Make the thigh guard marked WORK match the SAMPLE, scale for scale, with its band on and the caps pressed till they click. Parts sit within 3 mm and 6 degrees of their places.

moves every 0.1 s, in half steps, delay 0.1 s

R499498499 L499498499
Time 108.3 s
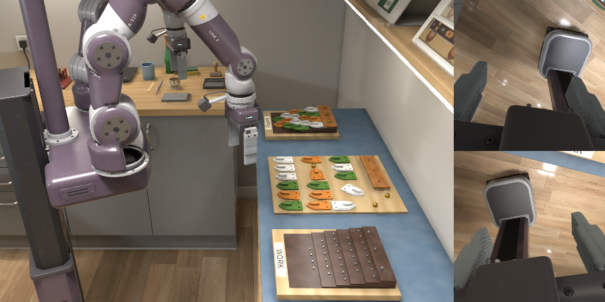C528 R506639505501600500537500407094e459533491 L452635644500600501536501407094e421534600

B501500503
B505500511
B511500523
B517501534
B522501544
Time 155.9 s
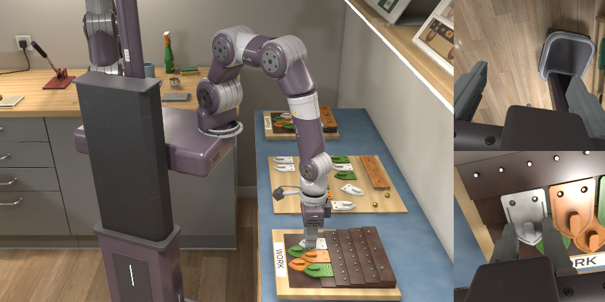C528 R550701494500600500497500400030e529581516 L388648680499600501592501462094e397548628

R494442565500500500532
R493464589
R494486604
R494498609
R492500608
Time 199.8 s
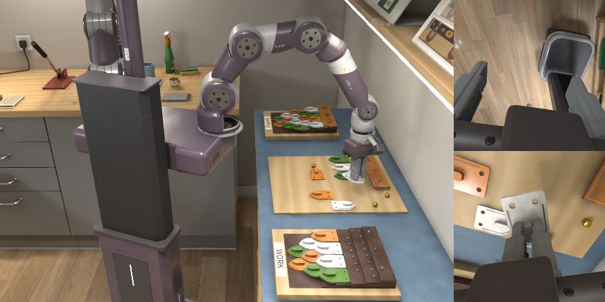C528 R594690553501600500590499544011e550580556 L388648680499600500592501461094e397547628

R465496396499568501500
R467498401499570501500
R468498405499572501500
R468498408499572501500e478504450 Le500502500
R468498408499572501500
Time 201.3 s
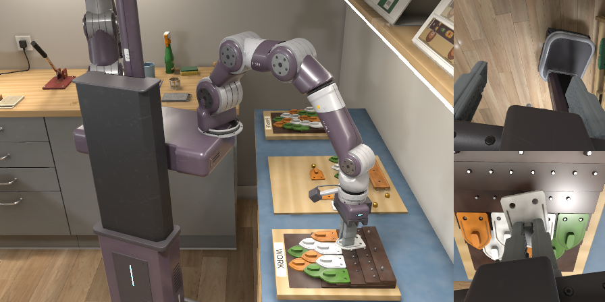C528 R568691474500600501508501400011e535585509 L388648680499600501592501461094e397548628

R484534458497524500500
R495532485
R499520499
hold
R499498501
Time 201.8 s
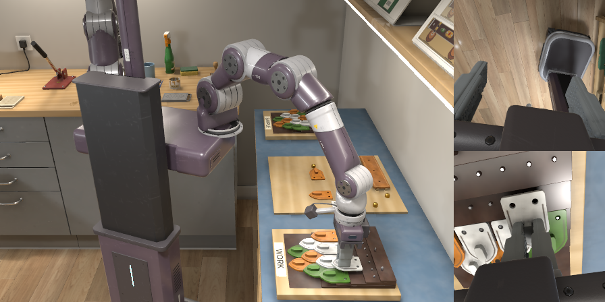C528 R566697468500600500498500400011e535591505 L388648680499600501592501462094e397548628

hold
R500498500500502500500
R500502503
R500506503500502500500
R500510503
R499508501
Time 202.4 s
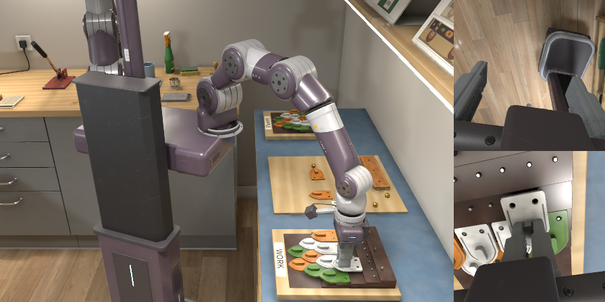C528 R566698468500600500497500400011e535592505 L388648680499600501592501461094e397548628

R499506501
R500506500
R500504500
hold
hold
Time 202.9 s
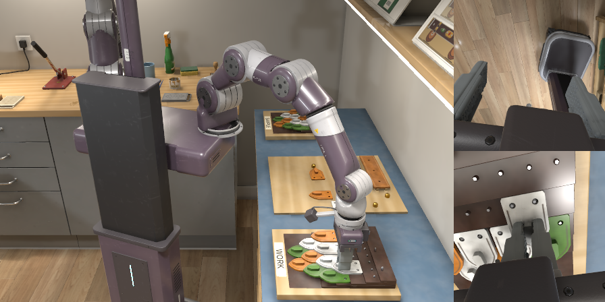C528 R567700468500600500496500400011e535593505 L388648680499600501592501461094e397548628

R499498501
R499498501500500500519
R499498501
hold
hold
R499492501
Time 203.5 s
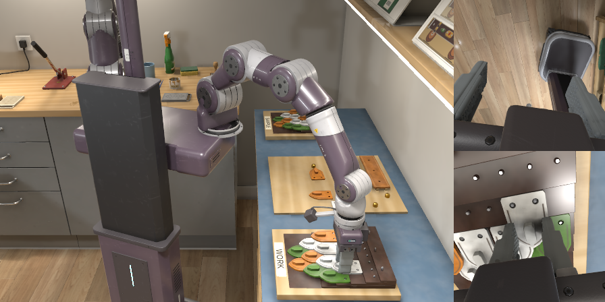C528 R566700468500600500496500400030e535593505 L388648680499600501592501461094e397548628

R499470501
R502446510
R506446544
R511460579500500500532
R516478600
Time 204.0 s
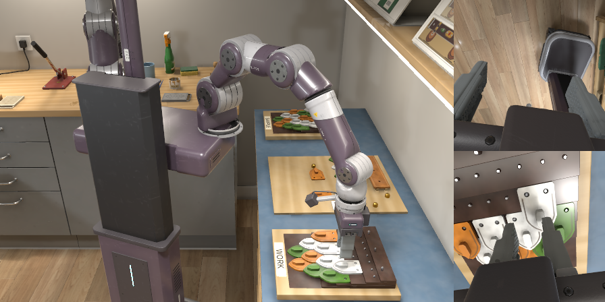C528 R568690477500600499496499400035e534583512 L388648679499600501592501462094e397548628

R518492607501502501500
R518498610
R517500608
R518500607
R518500607
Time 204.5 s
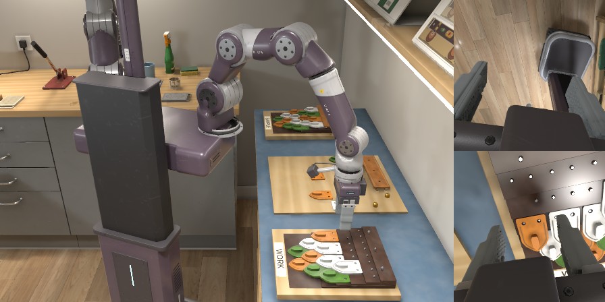C528 R573689505500600499495499400062e538576527 L388648680499600501592501461094e397548628

R516498606
R516498606501502499500
R518500607
R517500608501502501500
R518500607
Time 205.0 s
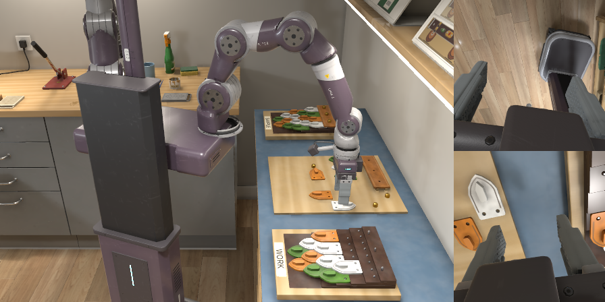C528 R578689531500600499494499400062e541574540 L388648680499600501592501461094e397548628

R519500605
R518500604
R516500606503502500500
R518500607
R518498607
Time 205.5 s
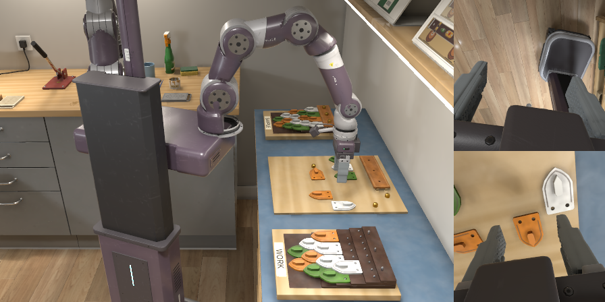C528 R583689560499600499493499400062e544574557 L388648680499600501592501461094e397548628

R519498605
R519500605
R519500605501502499500
R516500606
R519500605
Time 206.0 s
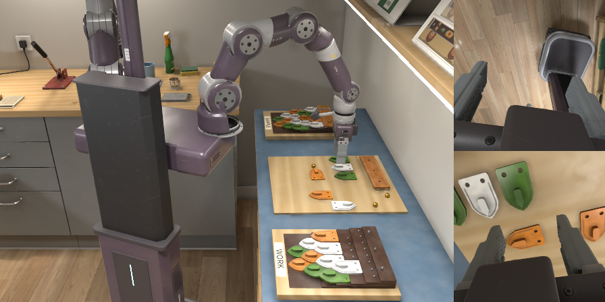C528 R588689591500600499492499400062e546579577 L388648680499600501592501461094e397548628

R519502605
R518508604
R516520594
R511536562
R504546525
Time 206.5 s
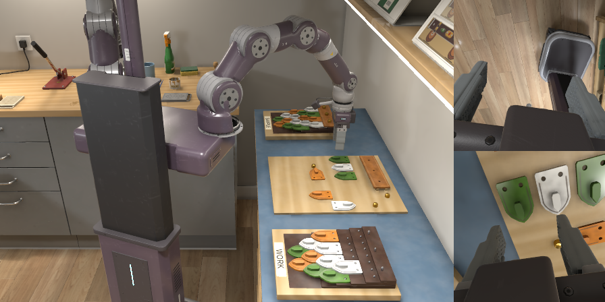C528 R593692615500600499492499400062e548587589 L388648680499600501592501461094e397548628

R500532506
hold
hold
hold
R499516499500494500468
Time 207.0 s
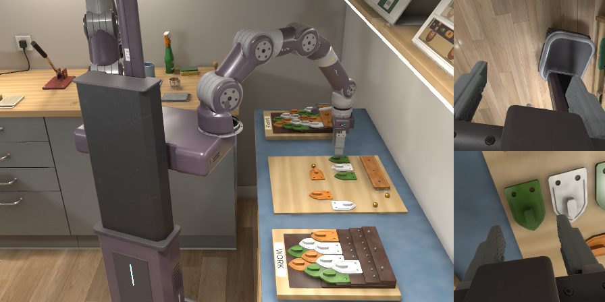C528 R593698617500600500492500400062e550593591 L388648680499600501592501462094e397548628

R500534497500486500500
R500538497
R501532499501496499500
R499524499
R497514497
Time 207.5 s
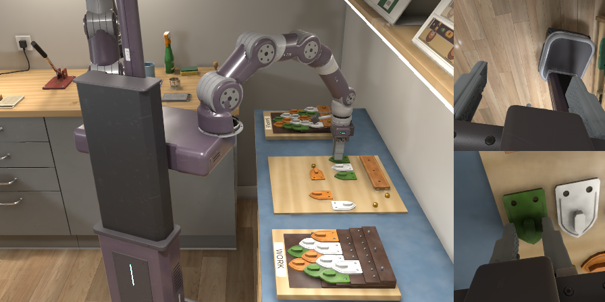C528 R593706617500600500498500400030e551598592 L388648680499600501592501461094e397548628

R499504499
hold
hold
R499498499500500500470
R499500499
hold
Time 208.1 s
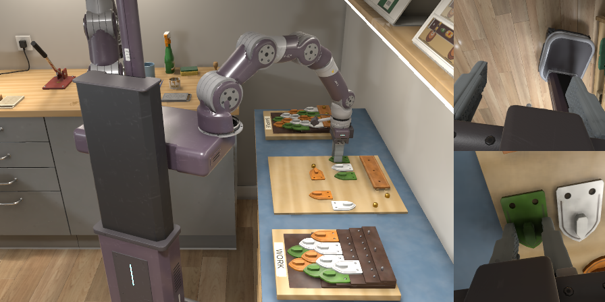C528 R593708617500600500498500400022e552600592 L388648680499600501592501461094e397548628

hold
hold
hold
R499472499
R498444496
R497420483
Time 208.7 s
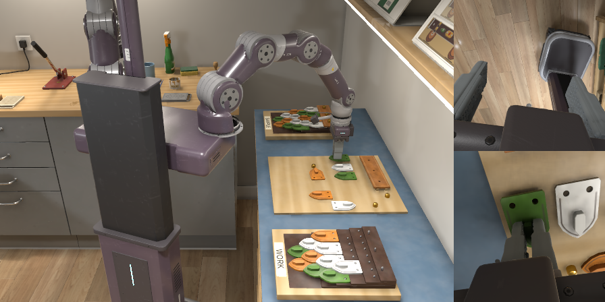C528 R593704617500600500498500400011e551598592 L388648680499600500592501461094e397548628

R490416464
R482438434
R478468409
R477488396
R476496393
